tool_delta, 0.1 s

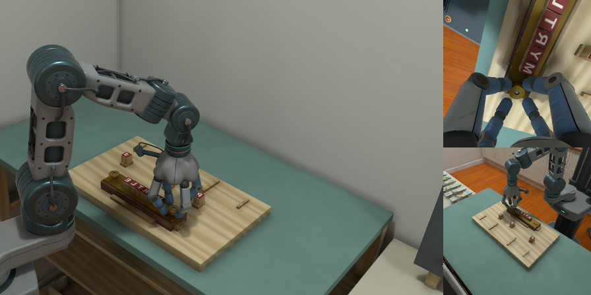R -31 871 1102, 0 100 0, 88 0 47, 33, tips 0 -26 157, 26 0 157, 0 26 158, -25 0 157. Camera 956, 5 53 85, 100 -10 0

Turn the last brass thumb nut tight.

R500500500500500442499t500501500i499500500m500499500r500500500
